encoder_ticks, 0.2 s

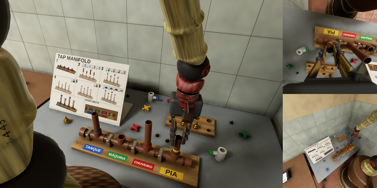R joints 49 1 38 110 0 31 -39, 311 -321 154, -1 1 -100, 17 99 1, 22. Torso joints 264. Base. Camera -118 -166 638, 82 -4 -57, -4 -100 2
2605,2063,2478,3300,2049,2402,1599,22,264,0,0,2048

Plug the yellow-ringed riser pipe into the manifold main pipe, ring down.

2605,2067,2483,3300,2049,2393,1599,0,264,0,0,2048
